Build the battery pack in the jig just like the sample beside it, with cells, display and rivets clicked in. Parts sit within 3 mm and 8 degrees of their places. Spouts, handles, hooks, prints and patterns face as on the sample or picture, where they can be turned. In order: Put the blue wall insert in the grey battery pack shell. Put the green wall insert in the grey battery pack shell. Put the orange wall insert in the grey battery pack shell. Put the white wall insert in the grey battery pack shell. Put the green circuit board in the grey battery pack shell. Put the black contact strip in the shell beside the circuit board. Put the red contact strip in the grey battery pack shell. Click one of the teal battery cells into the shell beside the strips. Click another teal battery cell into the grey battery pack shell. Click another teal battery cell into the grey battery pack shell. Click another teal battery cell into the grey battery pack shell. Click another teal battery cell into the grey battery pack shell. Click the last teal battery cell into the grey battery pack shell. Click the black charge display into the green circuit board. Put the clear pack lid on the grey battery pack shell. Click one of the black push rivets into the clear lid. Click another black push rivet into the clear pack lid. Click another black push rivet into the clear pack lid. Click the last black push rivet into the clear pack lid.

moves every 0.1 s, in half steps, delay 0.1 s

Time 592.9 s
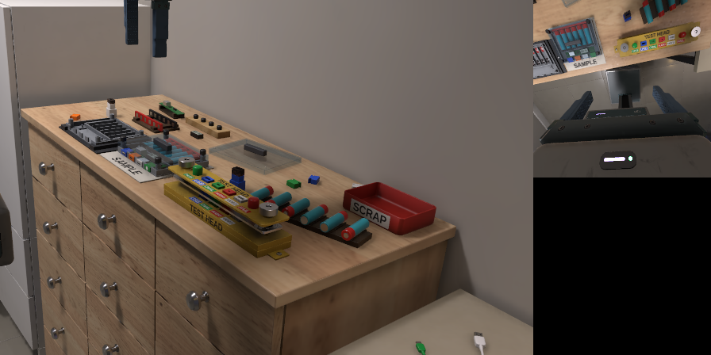C521 R455543495501600500553500415110e383455453

hold
B504500506
B513500521
B523501540
R502502504 B530501553
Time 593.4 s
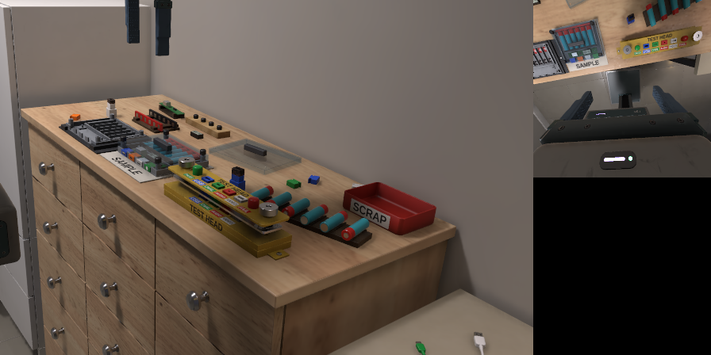C521 R456543500501600500556500417110e384455455

B530502552
B523501540
B512500521
hold
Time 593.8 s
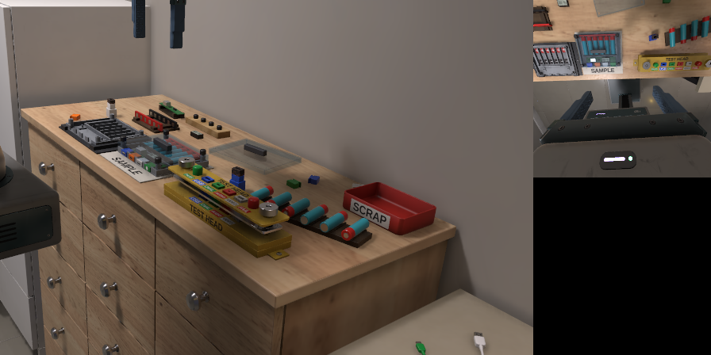C521 R456543519501600500567499426110e392455464

R500498497
hold
hold
hold
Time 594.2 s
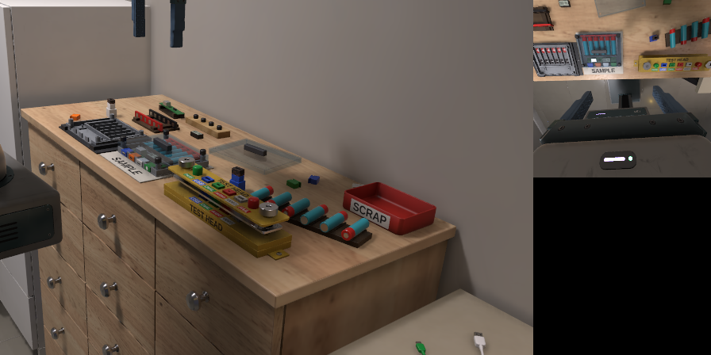C521 R456543519501600500567500426110e392455465

hold
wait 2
R503500500
R510502504500498500500
R523504510500496500500
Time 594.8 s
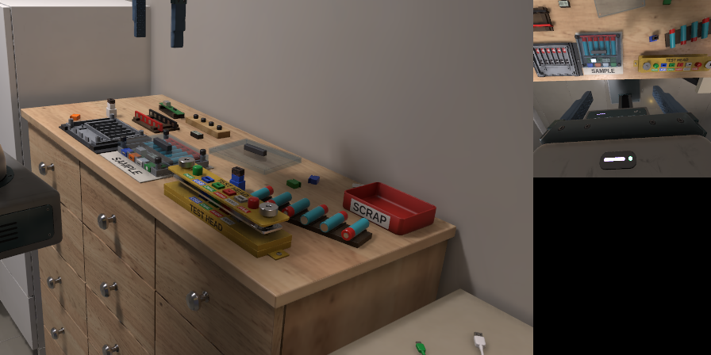C521 R457543519501600500567500426110e392455465

R538506515501494501500
R552510520501492501500
R565514523501488501500
R579520525503486500500
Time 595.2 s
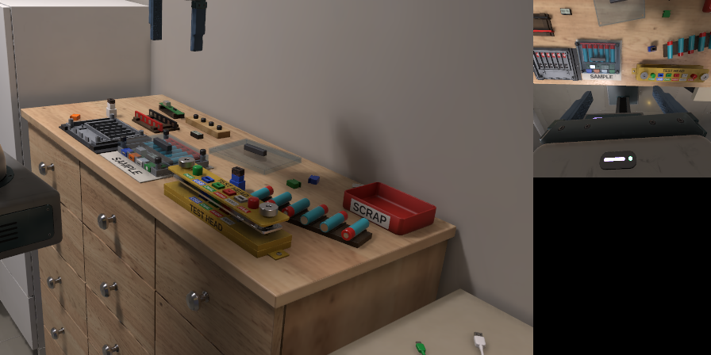C521 R466545522500600501571501430110e400456469

R589528526503486500500
R596536524503484500500
R603546522503482500500
R609554516501482499500
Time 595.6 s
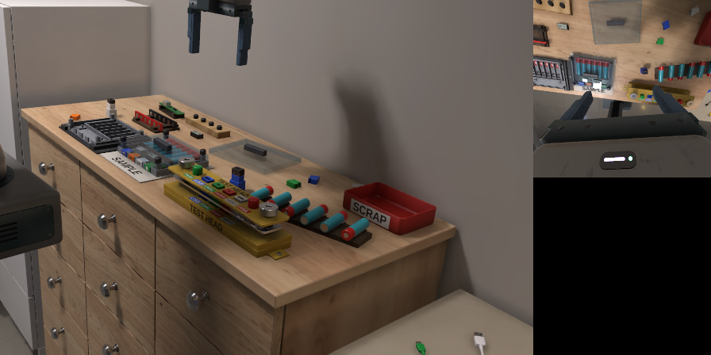C521 R486551528499600502579502439110e416461478

R608560511500482497500
R605564505500482497500e584556538
R598568501500482497500e580560536
R591572498499484499500e575562530
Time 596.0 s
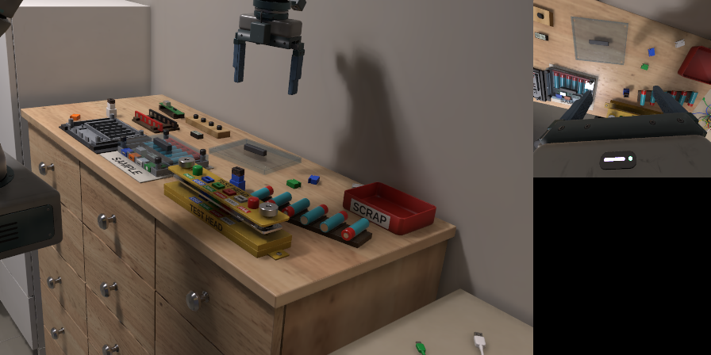C521 R509565529499600502587502450110e436472486

R583570494499484499500e569562521
R573566490500484497500e558560516
R562560488500488497500e548554513
R548552489500490497500
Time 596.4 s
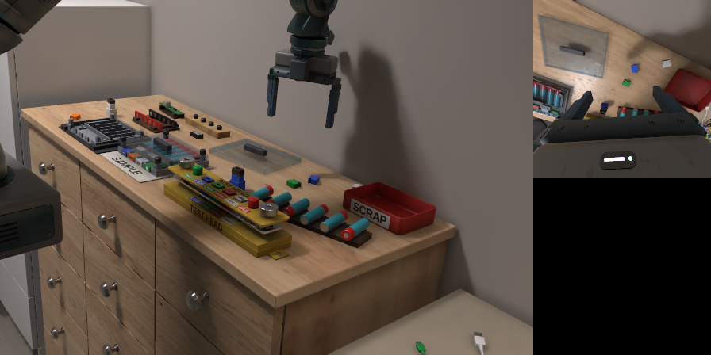C521 R526580527500600501592501461110e451486491

R536540492499492499500
R524528494499494499500
R513516498
R504506498
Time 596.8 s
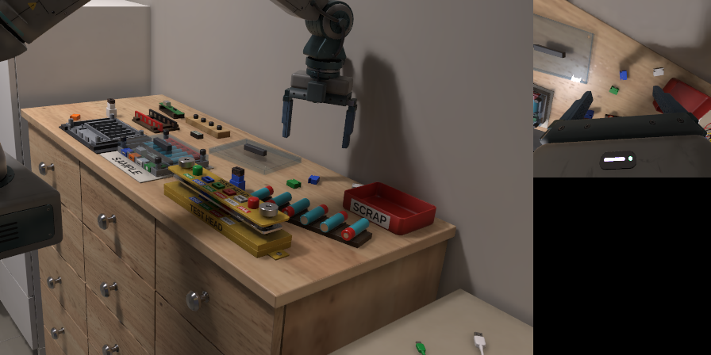C521 R533588526500600500594500465110e458494493

hold
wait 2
R499500499499498499500
R500506497499498499460
R501520499500500500460
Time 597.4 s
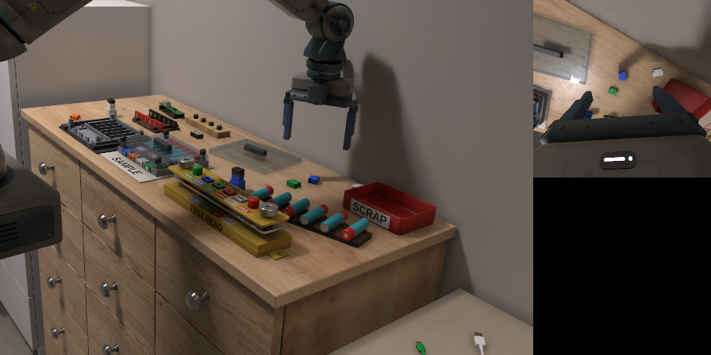C521 R533588526501600500594499466110e459494493

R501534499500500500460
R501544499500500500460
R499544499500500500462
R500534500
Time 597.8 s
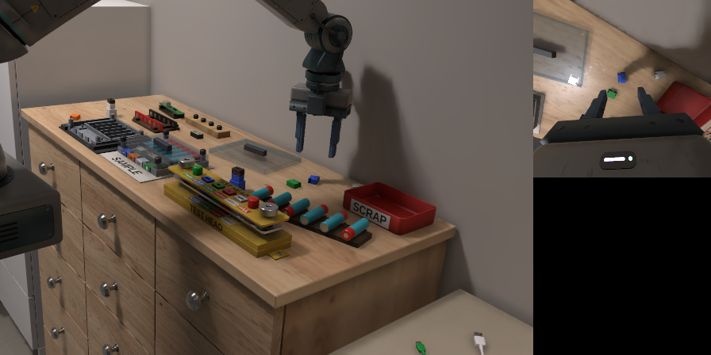C521 R533594525501600499594499466041e460497493

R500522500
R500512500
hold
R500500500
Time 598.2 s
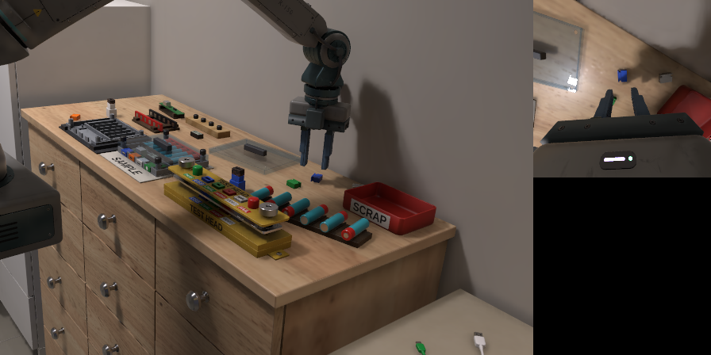C521 R533600525501600499594499466032e462500494

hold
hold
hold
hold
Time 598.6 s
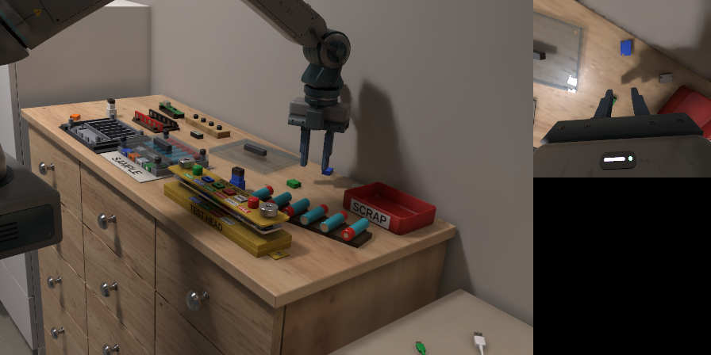C521 R533600525501600499594499466032e462500494

R505498510508500497500
R513496522518502492500
R523498537532506488500
R531500546542508486500
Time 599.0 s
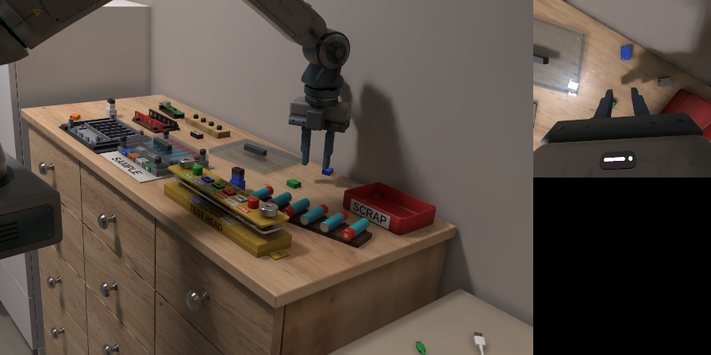C521 R535600528504600506594498466032e462499492

R526500540536506487500
R519500527525504490500
R508500515512502495500
R503502505
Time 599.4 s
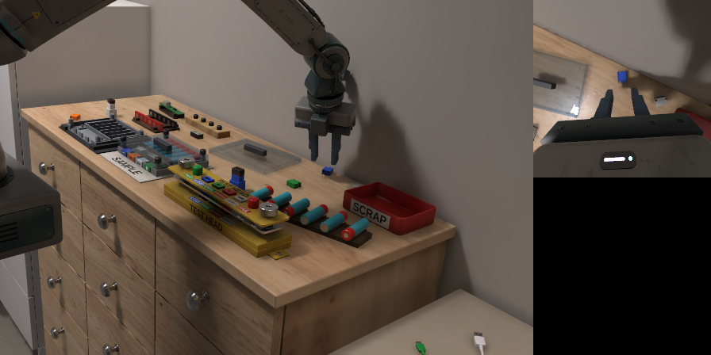C521 R540600535514595529592499461032e465498485

hold
hold
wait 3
R500500497
hold
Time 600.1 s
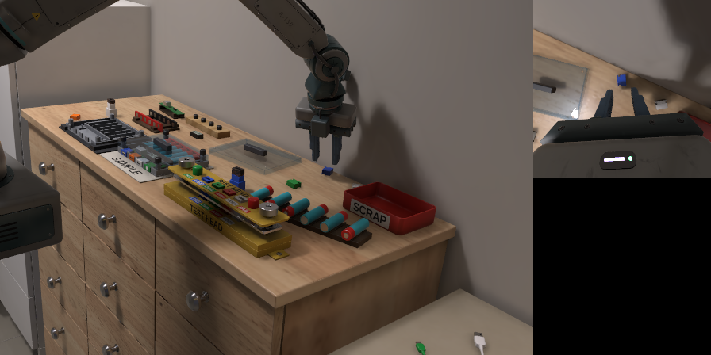C521 R540600536514594531592499461032e465499484

hold
hold
R502506504
R502516507500502500500
R503526511
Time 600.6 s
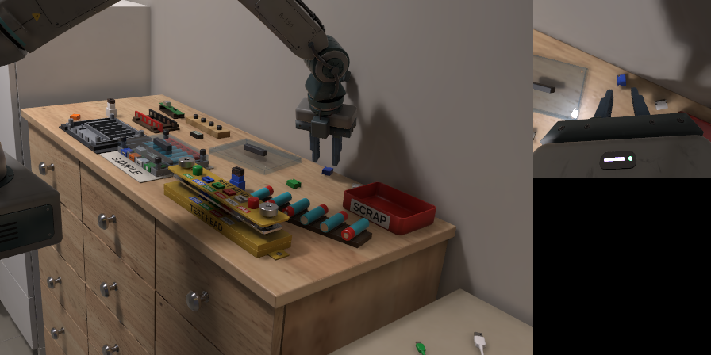C521 R541601536514594531592499461032e465499484

R505530512
R503524508
R502514504
R500504503
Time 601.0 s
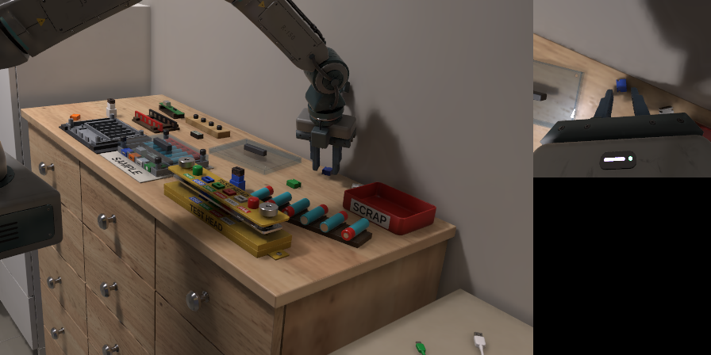C521 R542606538514594531592499460032e467503486

R500502503501502499468
hold
hold
hold
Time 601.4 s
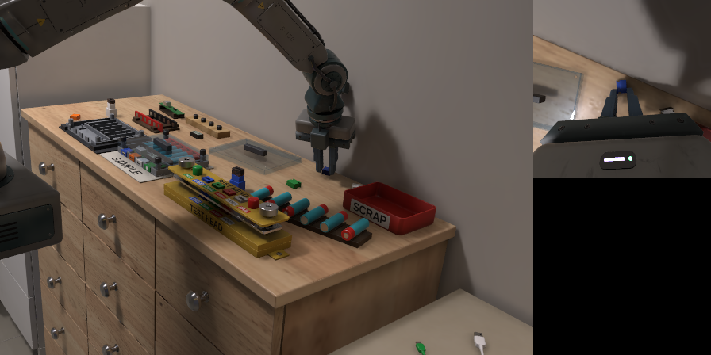C521 R542607539515594531591498459017e467503487

R499498499
R499488499
R497476500
R489456503500496503500
R475440507500494503500
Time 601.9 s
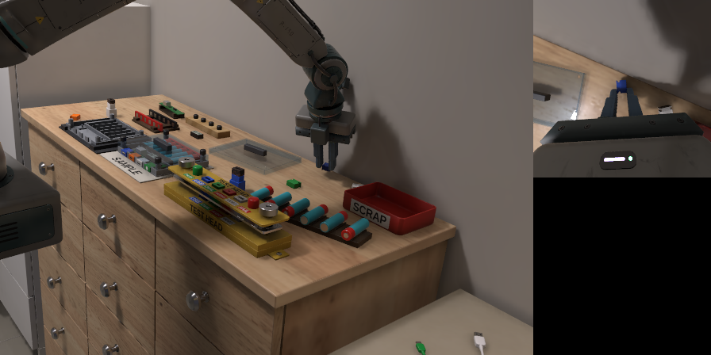C521 R541603539515594531591499460017e466502486

R447448514499488501500
R418466523499482504500
R398486530498478506500
R387496531499474507500
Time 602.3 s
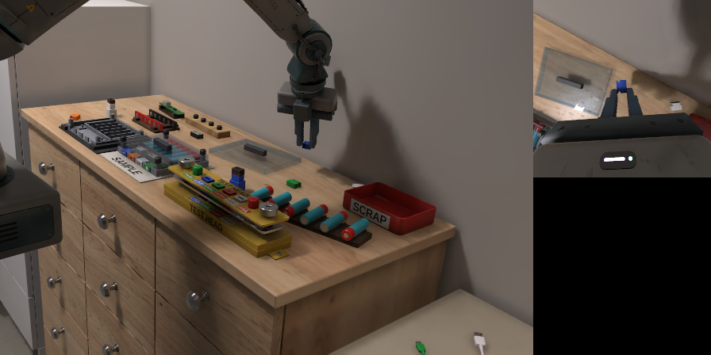C521 R528594543510594532595501469017e460492485

R379500534500472506500
R379500534500474506500
R379500534502474507500
R379500534502472507500
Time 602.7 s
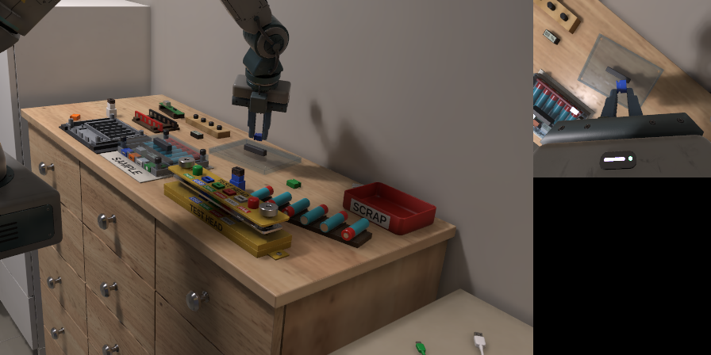C521 R502594551500594533599504489017e452484485

R380500533503472505500
R380500533503474505500
R382500534505474507500
R380500535505474507500
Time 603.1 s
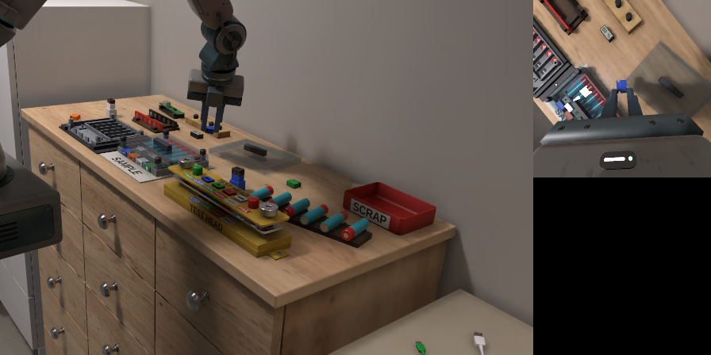C521 R475594558489594534599508509017e446479486

R380498535506474505500e475488516
R379498534506474505500
R379498534507474507500
R382500534507474507500
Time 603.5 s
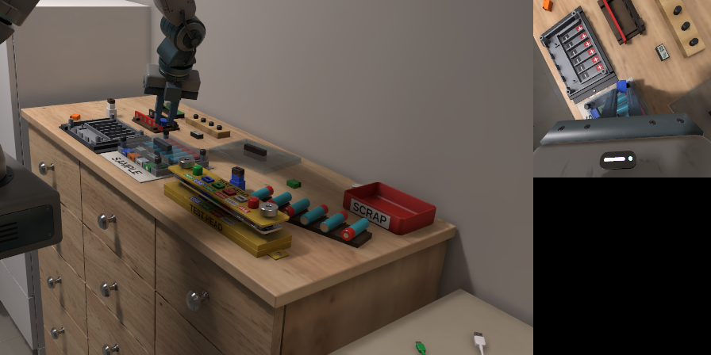C521 R449594566479591534595511529017e441476489

R382500534509474505500
R380498533509476505500
R381498531509476505500
R389502532510476506500
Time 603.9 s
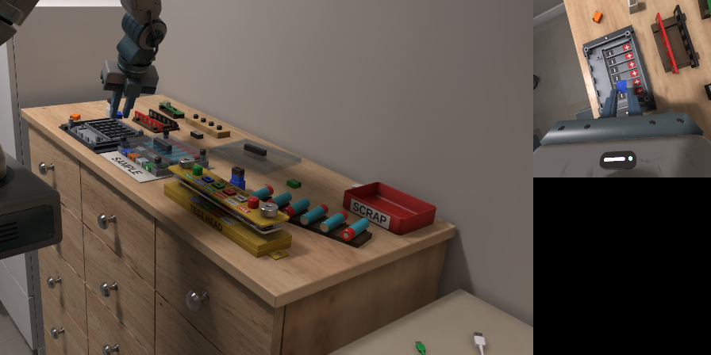C521 R423593574469588535587512547017e439476494

R403512528509480505500
R421518523507484504500
R444520515506488502500
R465520509504492501500
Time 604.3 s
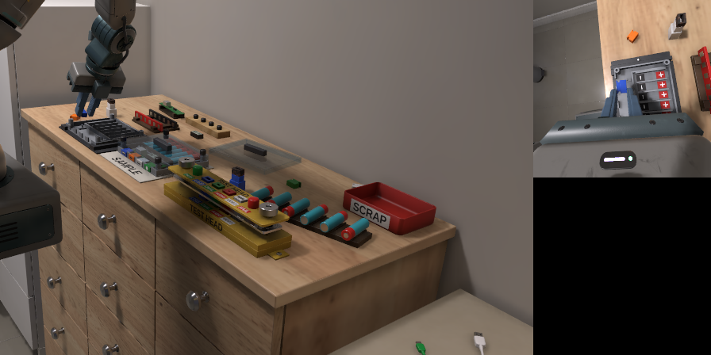C521 R403596580461585535579512560017e439480501

R485514505
R496506502
hold
hold
hold
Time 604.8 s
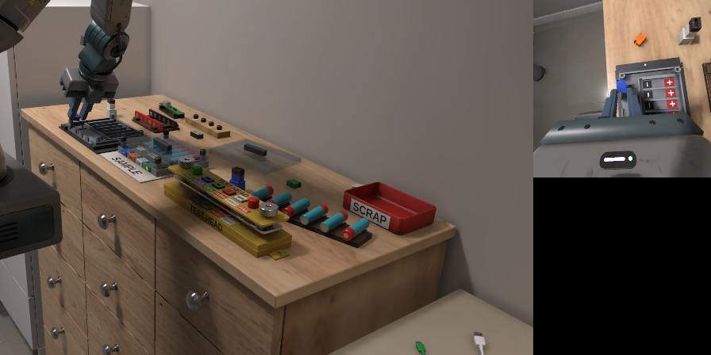C521 R400599581460585535578511562017e440483505

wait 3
R501506501501500501500
R500512503
R500516503
R499518501
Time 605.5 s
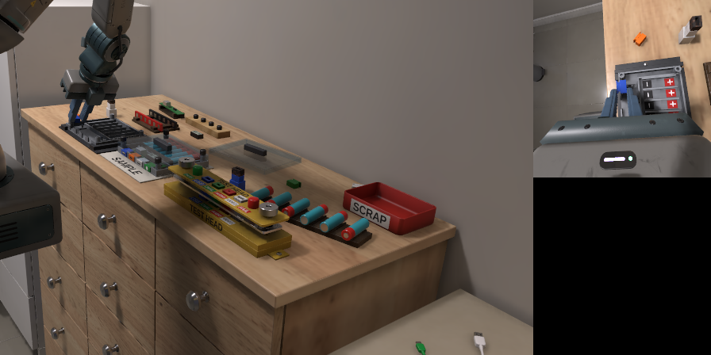C521 R400600581460584536578511562017e441484505

R500516500
R500510500
R497504497
R493500493
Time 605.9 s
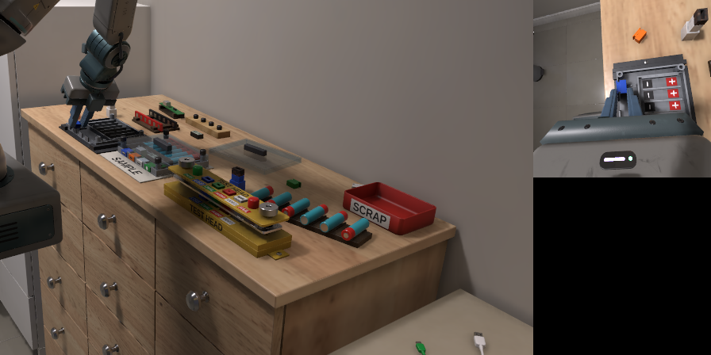C521 R400603581459584536578511562017e442487507

R493500493
R495500493
R500500497
R504500498
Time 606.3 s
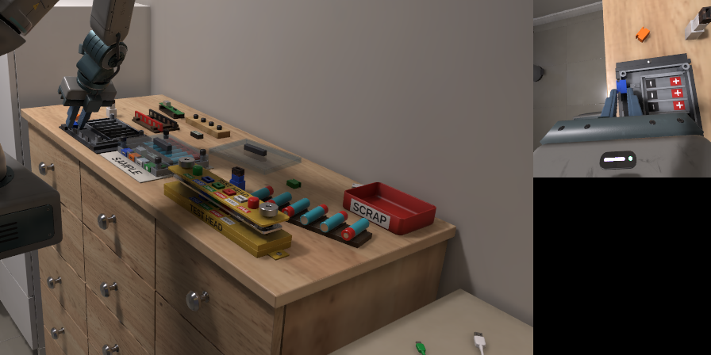C521 R399603580460584536578511562017e442486507

R507502498
R506502500
R500500500
R497500500
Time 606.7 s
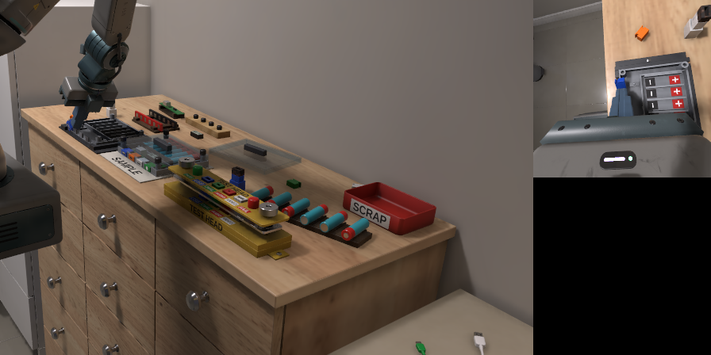C521 R400603580459584536578511562000e443487506

hold
hold
hold
R500496500
R500492500
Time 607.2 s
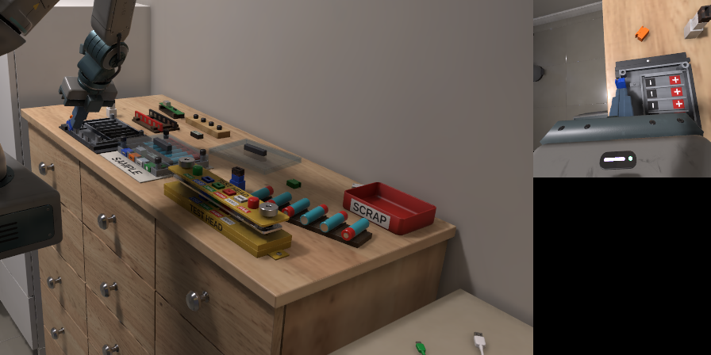C521 R400603580460584536578511562000e443486506

R500484500
R500480500497500497500
R497480503491500489500
R493482505483498480532
